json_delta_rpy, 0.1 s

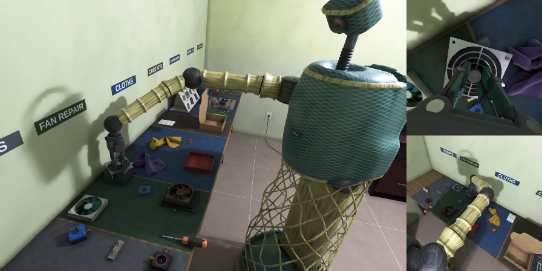R 932 -455 97, 0 1 -100, -98 -21 -1, 25. Base. Camera 941 659 858, -36 -80 -48, -92 38 6

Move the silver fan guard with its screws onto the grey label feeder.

{"arm": {"grip": 0.39}}
